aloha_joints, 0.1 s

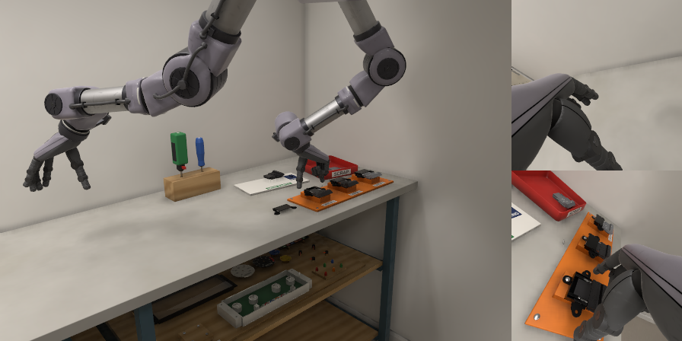R joints -37 11 94 -12 -87 148, 51 -430 873, 0 0 -100, -76 -65 0, 59, tips 15 -4 124, 25 96 127, 5 44 74, -11 40 66, -27 38 59. L joints 29 -15 55 160 49 -169, 623 5 996, 0 0 -100, -100 0 0, 96, tips 15 12 123, 26 -105 124, 5 -106 125, -16 -106 122, -40 -102 103. Torso joints 788. Base. Camera -12 842 1298, 18 -94 -29, -98 -18 -3
[0.506, -0.262, 0.962, 2.791, 0.848, -2.942, 1.00, 0.015, 0.012, 0.123, 0.026, -0.105, 0.124, 0.005, -0.106, 0.125, -0.016, -0.106, 0.122, -0.040, -0.102, 0.103, -0.639, 0.200, 1.634, -0.201, -1.520, 2.580, 0.61, 0.015, -0.004, 0.124, 0.025, 0.096, 0.127, 0.005, 0.044, 0.074, -0.011, 0.040, 0.066, -0.027, 0.038, 0.059, 0.788, 0.000, 0.000, 0.000]

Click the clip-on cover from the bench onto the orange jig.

[0.506, -0.262, 0.962, 2.792, 0.848, -2.943, 1.00, 0.015, 0.012, 0.123, 0.026, -0.105, 0.124, 0.005, -0.106, 0.125, -0.016, -0.106, 0.122, -0.040, -0.102, 0.103, -0.551, 0.116, 1.610, -0.286, -1.579, 2.547, 0.48, 0.015, 0.008, 0.124, 0.024, 0.092, 0.126, 0.005, 0.043, 0.074, -0.012, 0.040, 0.066, -0.027, 0.038, 0.060, 0.788, 0.000, 0.000, 0.000]
